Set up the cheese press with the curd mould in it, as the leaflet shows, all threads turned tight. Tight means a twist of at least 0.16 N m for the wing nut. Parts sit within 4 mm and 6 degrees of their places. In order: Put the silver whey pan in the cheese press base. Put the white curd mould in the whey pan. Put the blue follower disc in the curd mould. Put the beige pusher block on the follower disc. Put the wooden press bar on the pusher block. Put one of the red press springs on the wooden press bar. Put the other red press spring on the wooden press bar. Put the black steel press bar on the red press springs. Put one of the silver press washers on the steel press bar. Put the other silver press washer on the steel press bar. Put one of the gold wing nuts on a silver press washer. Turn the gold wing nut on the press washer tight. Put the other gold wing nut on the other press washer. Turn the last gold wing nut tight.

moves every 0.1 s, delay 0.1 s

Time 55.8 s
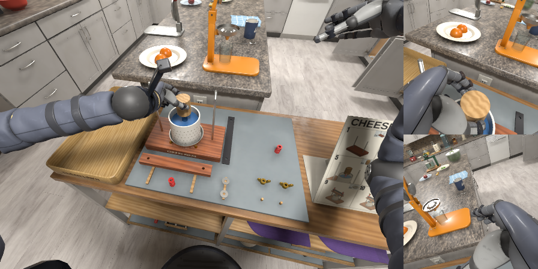C551 R579538361433557546557500582096t515488623i521606624m504606625r487607622l472604602e610586290 L489591359562571533547500412044t515484624i523425625m506425625r490457556l478458551e395565296 E502551

L500506500
L500507500
L500509500
L500513500
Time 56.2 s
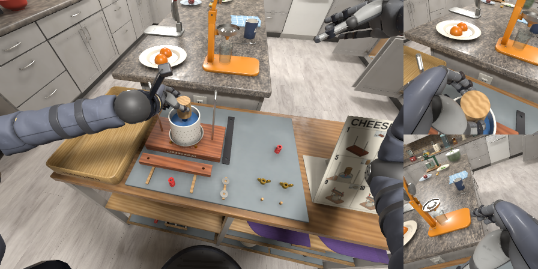C551 R579538361433557546557500582096t515488623i521606624m504606625r487607622l472604602e610586290 L489594359562571533547500412044t515484624i523425625m506425625r490457556l478458551e395567296 E502551

L500514500
L500513500
L500509499
hold
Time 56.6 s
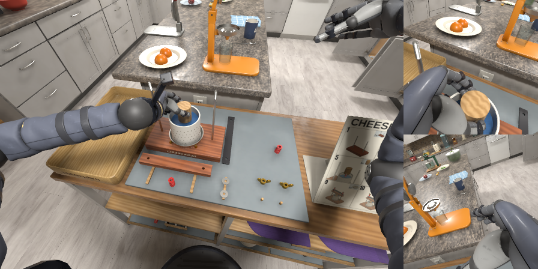C551 R579538361433557546557500583096t515488623i521606624m504606625r487607622l472604602e610586290 L489600359562571533547500412044t515484624i523425625m506425625r490457556l478458551e395570295 E502551

L500500500
hold
hold
Lt500491499i500504499m500504499
Lt499500500i500501500m500501500
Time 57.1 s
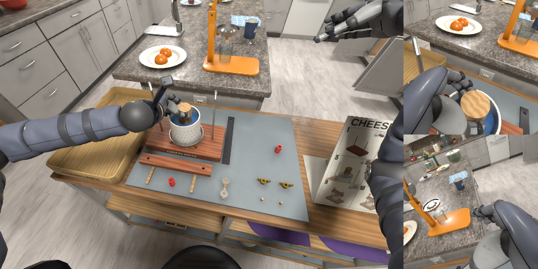C551 R579538361433557546557500582096t515488623i521606624m504606625r487607622l472604602e610586290 L489601359562571533547500412044t515484624i523425625m506425625r490457556l478458551e395571295 E502551

Lt500502500i500499500m500498500
Lt500502500i500497500m500497500
Lt500503500i500496500m500496500
Lt500507500i500492500m500492500r500501502l500501501
Lt500505500i500493500m500493500r500500504l501503503
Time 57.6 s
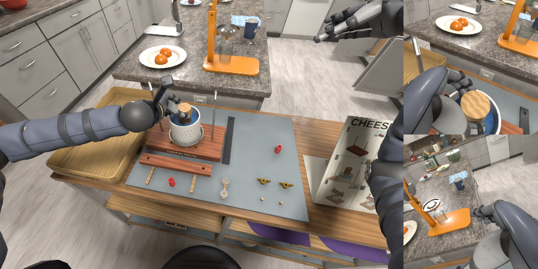C551 R579538361433557546557500583096t515488623i521606624m504606625r487607622l472604602e610586290 L489601359562571533547500412050t515487624i523422625m506422625r490457556l478458551e395571295 E502551

Lr500501505l500501504
Lr500501503l500501503
Lr500503504l500499504
Lr500502504l501501504
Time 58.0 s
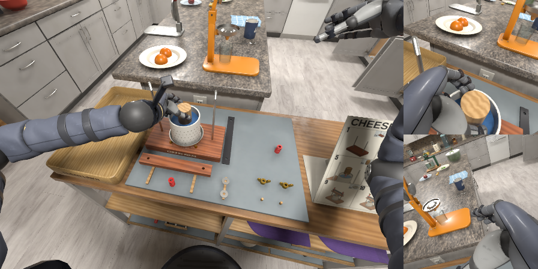C551 R579538361433557546557500583096t515488623i521606624m504606625r487607622l472604602e610586290 L489601359562571533547500412062t515492624i523416625m506415625r490458561l478460555e395571295 E502551

Ll501501504
Lr500500502
Lr500500502
hold
L497496498t500498500
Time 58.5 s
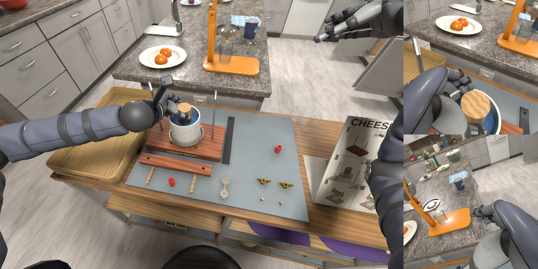C551 R579538361433557546557500583096t515488623i521606624m504606625r487607622l472604602e610586290 L489601359562571533547500412062t515492624i523416625m506415625r490460566l479461559e395571295 E502551

L491490495
L486482491499502502500e487483492
L484475486499505506500e485476491
L488478479499508510500e488477492
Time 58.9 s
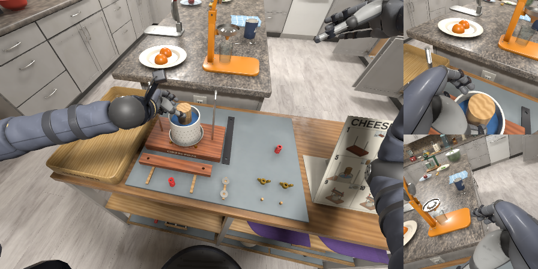C551 R579538361433557546556500583096t515488623i521606624m504606625r487607622l472604602e610586289 L485595356561572531545501411060t515491624i523416625m506415625r490460566l479461559e392567292 E502551

L498487471498510513500
L506499467498512514500
L509510467498512514500m500501500
L508517469497512514500
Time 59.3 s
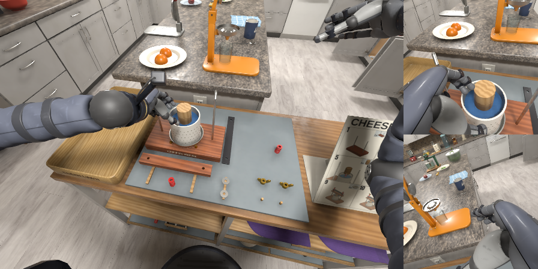C551 R579538361433557546556500583096t515488623i521606624m504606625r487607622l472604602e610586290 L484592343550584521529506405060t515491624i523416625m506415625r490460566l479461559e388560291 E502551

L507522471497512514500
L506527475498512514500e508502508
L504530479498511514500e508504508
L501532484498511514500e509505507
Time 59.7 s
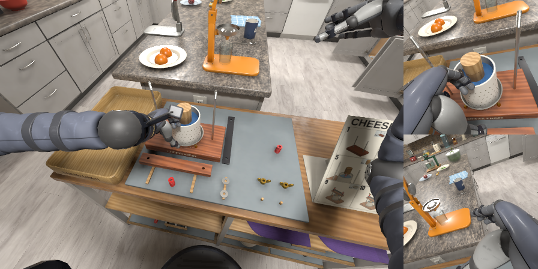C551 R579538361433557546557500583096t515488623i521606624m504606625r487607622l472604602e610586290 L486602331534594510511507401060t515491624i523416625m506416625r490460566l479461559e391560294 E502551

L498535489498512515500
L496535494498512514500
L493535499498511514500
L492532503498510513500
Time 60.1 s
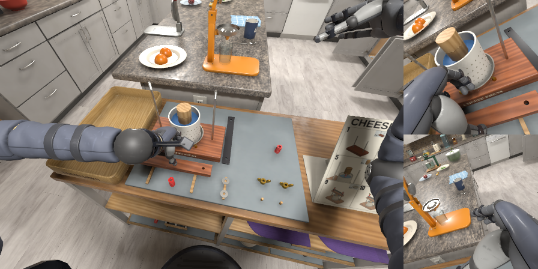C551 R579538361433557546557500582096t515488623i521606624m504606625r487607622l472604602e610586290 L484618326514599503492504400060t515491624i523416625m506416625r490460566l479461559e394563296 E502551

L493526505498509510500
L494517505499506507500
Le502497502
hold
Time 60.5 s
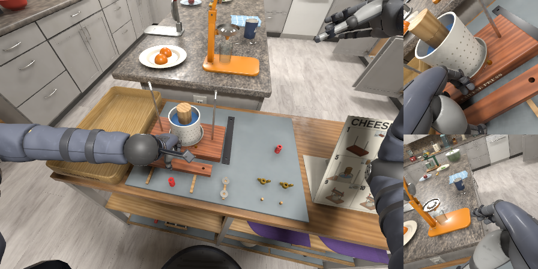C551 R579538361433557546557500582096t515488623i521606624m504606625r487607622l472604602e610586290 L481628328500600500480500402060t515491624i523416625m506416625r490460566l479461559e396565297 E502551

hold
hold
L500508500t500498500i500501500m500501500
L500517500t501492500i500504501m500503500r500499499l500500499
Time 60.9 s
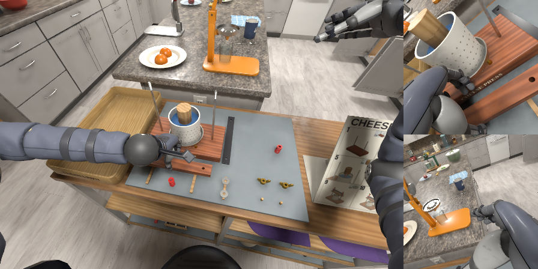C551 R579538361433557546557500582096t515488623i521606624m504606625r487607622l472604602e610586290 L481628328500600500480500402060t515491624i523416625m506416625r490460566l479461559e396565297 E502551

L500520500t500498500i500501500m500501500r500499500l500500501
L500520500t500492500i500505500m500504500r500500499l500500499
L501517499t500501500i501502500m500502500r500500501l500500501
L500514498t500495500i500502500m500502500r500500499l500500499
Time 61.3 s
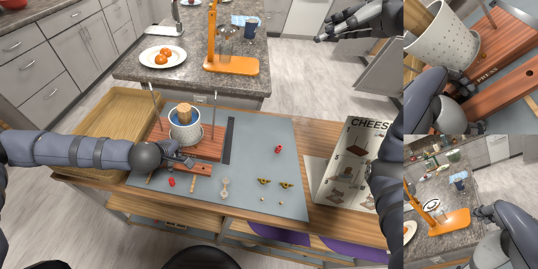C551 R579538361433557546557500583096t515488623i521606624m504606625r487607622l472604602e610586290 L481636329500600501480501402050t515484624i523419625m506419625r490460566l478461559e397569297 E502551

L499514498t500503500m501500501r500500501l500500501
Lm501501501
hold
Lm501502502
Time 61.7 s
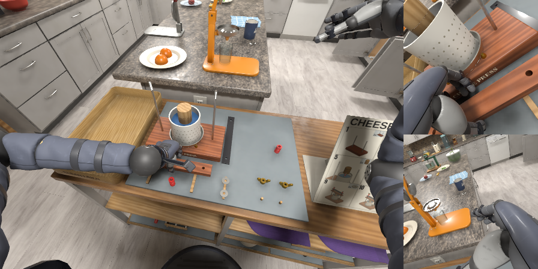C551 R579538361433557547557500582096t515488623i521606624m504606625r487607622l472604602e610586290 L481636329501600505481505402051t515486624i523420625m506419624r490460566l478461560e397571297 E502551

L499511499
L499503499
L499494499e499489503
L500483502
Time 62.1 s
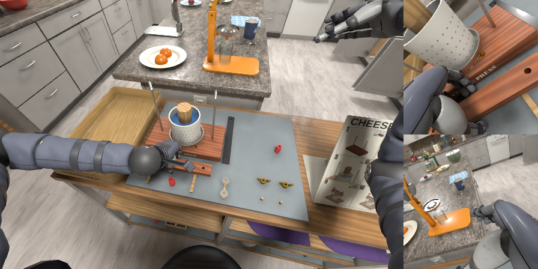C551 R579538361433557546557500582096t515488623i521606624m504606625r487607622l472604602e610586290 L481636328500600502481502402051t515486624i523420625m507420626r490460567l478461560e397571296 E502551

L500479499m500499499
L500483498
L499488500
hold
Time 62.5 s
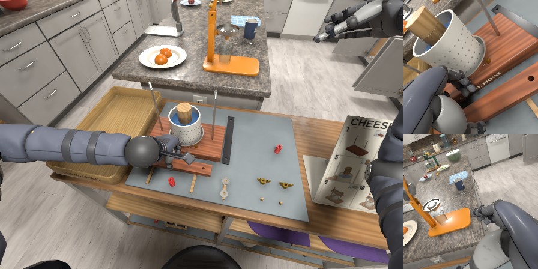C551 R579538361433557546556500583096t515488623i521606624m504606625r487607622l472604602e610586290 L481629328500600501480501402051t515487624i523420625m507420625r490460567l478461560e396566297 E502551

L500499501
hold
hold
L501505500
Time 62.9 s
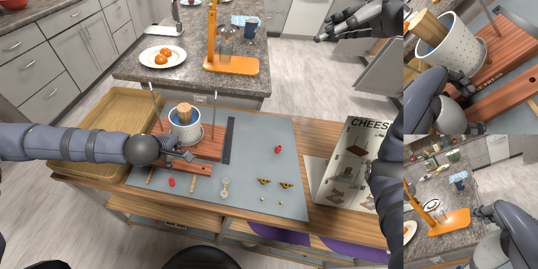C551 R579538361433557546557500583096t515488623i521606624m504606625r487607622l472604602e610586290 L481628328500600500480500402052t515487624i523420625m507420625r490460567l478461560e396565297 E502551

L501510502
L500513502
L500514500
L501514500
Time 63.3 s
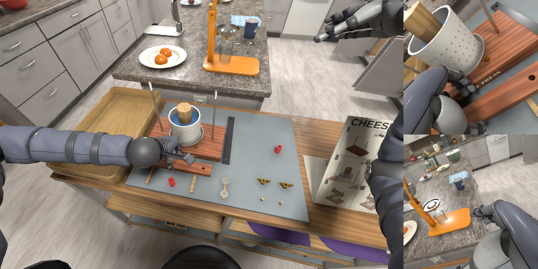C551 R579538361433557546557500582096t515488623i521606624m504606625r487607622l472604602e610586289 L481632329500600500480500402052t515487624i523420625m507420625r490460567l478461560e397567297 E502551

L501514500
L500512500
L499514499e501504500
L499514499e501502501
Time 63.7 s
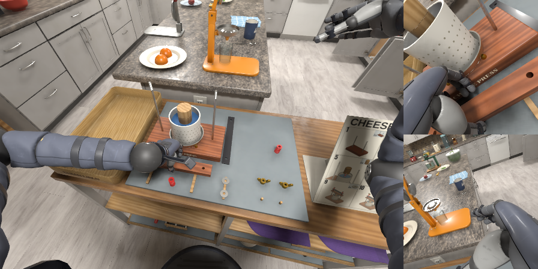C551 R579538361433557546557500583096t515488623i521606624m504606625r487607622l472604602e610586290 L482636330501600503480503402051t515487624i523420625m506421624r490460567l478461560e397570298 E502551

hold
Lm500498502
hold
L498511499t500504500i500495500m500493502
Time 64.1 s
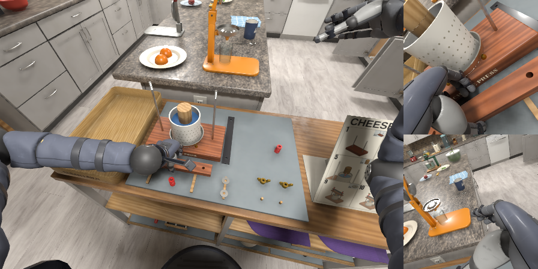C551 R579538361433557547557500582096t515488623i521606624m504606625r487607622l472604602e610586290 L482636330501600505480505402051t515487624i523420625m506421624r490460567l478461560e397570298 E502551

L498503499t500513500i500487500m500483502
L498493499t500521500i500479500m501472500
L497487500t500522499i500482500m500466498
L496484499m500468495
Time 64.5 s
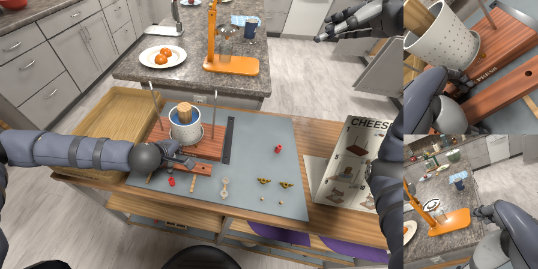C551 R579538361433557546557500582096t515488623i521606624m504606625r487607622l472604602e610586290 L481634328500600501480501402082t515503625i523405626m506406627r490460567l478461560e397569297 E502551

L495486498i500491498m500473494
L493491496i500495498m500486495
L493493494i500497499m501500499
L493495493m500506501
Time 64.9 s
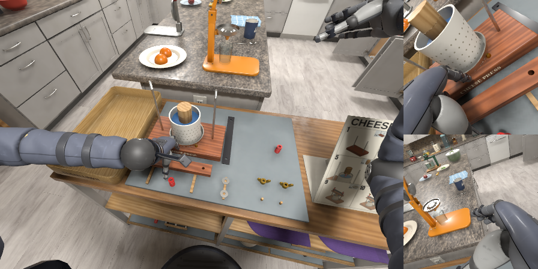C551 R579538361433557546557500583096t515488623i521606624m504606625r487607622l472604602e610586290 L479629326500600500480500402096t515512623i523396625m506379622r490460567l478461560e394566295 E502551

L492497492m500512503
L492498493i500499500m500510503
L493499494m500507502
L495500495e495496496
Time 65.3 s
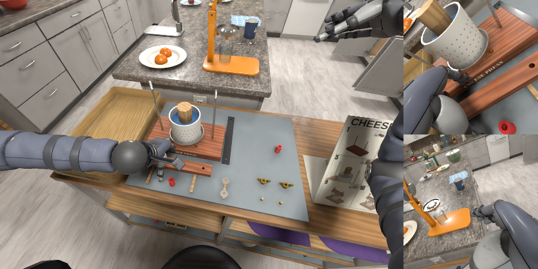C551 R579538361433557546556500583096t515488623i521606624m504606625r487607622l472604602e610586290 L475628323500600500480500402096t515512623i523394624m506392625r490460567l478461560e391565292 E502551

L496500496
L496500497
L497500497
L498500498
